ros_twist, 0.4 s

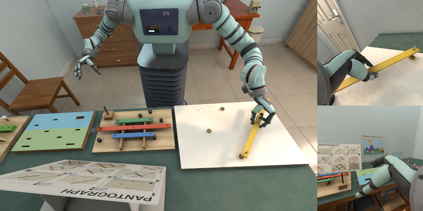R 358 -327 958, 61 55 -57, 79 -50 37, 81, tips 13 -10 103, 18 89 104, 3 90 105. L 504 449 863, 43 -22 -88, -47 -88 -1, 8, tips 13 -25 105, 13 -54 105, 5 -37 58. Base. Camera 887 138 1380, -64 -15 -75, -16 99 -7

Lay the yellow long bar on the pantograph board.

right_twist: {linear: {x: 0.000, y: 0.000, z: 0.000}, angular: {x: 0.00, y: 0.00, z: 0.00}}
right_gripper: {position: 0.081}
right_thumb: {thumb_x: 0.000, thumb_y: 0.000, thumb_z: 0.000}
right_index: {index_x: 0.000, index_y: 0.000, index_z: 0.000}
right_middle: {middle_x: 0.000, middle_y: 0.000, middle_z: 0.000}
left_twist: {linear: {x: 0.002, y: -0.004, z: -0.009}, angular: {x: -0.04, y: -0.01, z: -0.02}}
left_gripper: {position: 0.000}
left_thumb: {thumb_x: 0.000, thumb_y: 0.000, thumb_z: 0.000}
left_index: {index_x: 0.000, index_y: 0.000, index_z: 0.000}
left_middle: {middle_x: 0.000, middle_y: 0.000, middle_z: 0.000}
cmd_vel: {linear: {x: 0.000, y: 0.000}, angular: {z: 0.000}}
